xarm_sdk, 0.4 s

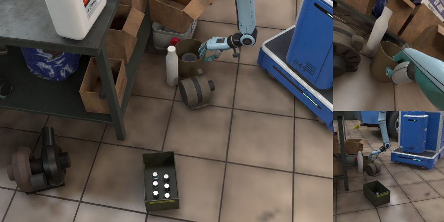R 570 -398 88, 22 -15 -97, 58 -77 25, 0, tips 23 71 136, 25 83 151, 5 85 151, -15 92 146, -33 87 130. Camera 1464 654 1604, -29 -49 -82, -83 56 -4
arm.set_servo_cartesian([569.6, -397.6, 87.7, 165.6, -4.7, 38.3])
arm.set_gripper_position(0)
arm.move_thumb(23.5, 70.7, 136.2)
arm.move_index(24.8, 82.8, 150.8)
arm.move_middle(5.1, 84.5, 151.1)
arm.move_ring(-14.6, 91.7, 146.0)
arm.move_little(-33.1, 87.1, 129.9)

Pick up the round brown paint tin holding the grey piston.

arm.set_servo_cartesian([563.5, -389.2, 140.6, 166.0, -4.9, 38.1])
arm.move_thumb(28.1, 92.0, 118.4)
arm.move_index(24.2, 72.3, 148.6)
arm.move_middle(5.1, 75.4, 149.2)
arm.move_ring(-15.2, 81.7, 144.1)
arm.move_little(-31.5, 100.2, 128.6)
